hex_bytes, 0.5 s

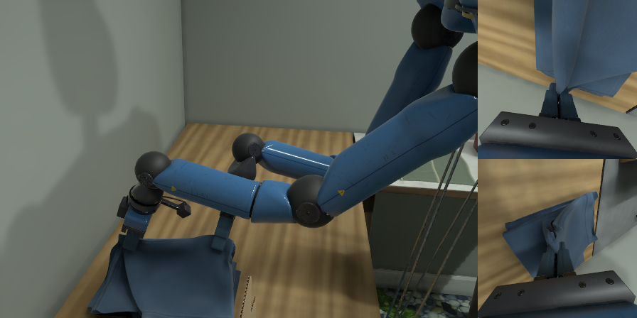R -38 640 975, -29 85 -44, -11 -49 -87, 9. L -234 642 983, -31 92 24, -13 21 -97, 9. Base. Camera 1546, 0 40 91, 100 -1 0

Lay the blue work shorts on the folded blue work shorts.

8256A98DC7AD811821F1F8837389826FB803859F0D800800800
